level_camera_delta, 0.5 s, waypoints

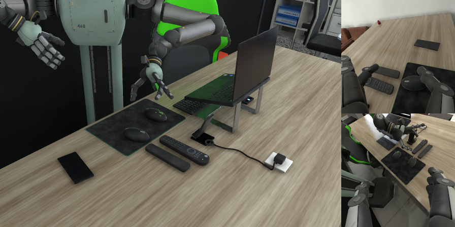R -386 443 1084, 72 67 20, 18 10 -98, 126, tips 0 -75 145, 23 74 147, 0 74 147, -23 74 147. L -64 595 1046, -16 50 -85, -89 29 34, 88, tips 0 53 145, 23 -101 130, 0 -52 147, -23 -101 130. Camera 793, 3 54 84, 100 -6 0

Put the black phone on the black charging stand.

R499500500500500500500 L350558391520457516501t500501500i500498498m500500500r500498498
